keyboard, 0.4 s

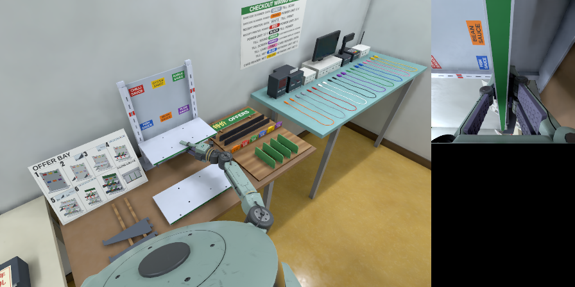R -207 831 935, -87 -3 49, -2 100 2, 12. Base. Camera 983, -3 66 75, 100 5 0

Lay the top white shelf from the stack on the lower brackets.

> a2 f9 w2 x11
